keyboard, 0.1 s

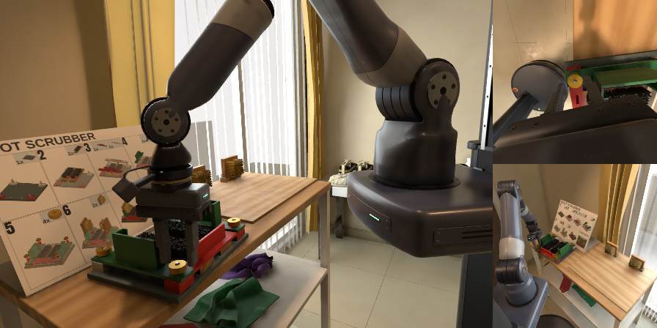R -128 246 469, -1 100 -1, -96 -1 27, 39. Base. Camera 314, -1 20 98, 100 6 0

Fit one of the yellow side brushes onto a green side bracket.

> d6 r11 w16 k1 e2 z8
